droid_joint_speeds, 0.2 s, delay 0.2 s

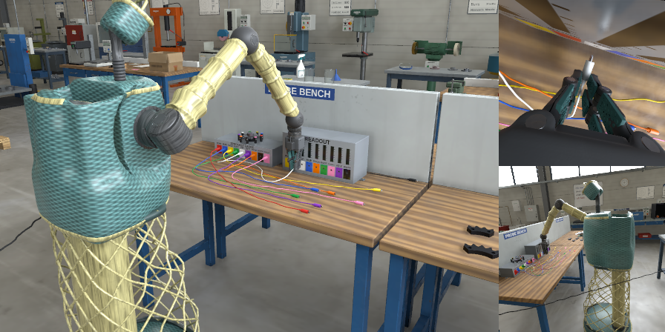R joints 126 -3 -5 91 11 -34 -12, 823 -245 62, 3 0 -100, 4 -100 0, 13. Torso joints 700. Base. Camera -948 -1403 774, 73 60 -32, 63 -78 -2

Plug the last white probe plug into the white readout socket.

[-0.03, 0.01, 0.00, -0.07, -0.02, -0.04, -0.03, 1.00, 0.000, 0.000, 0.000, 0.00]
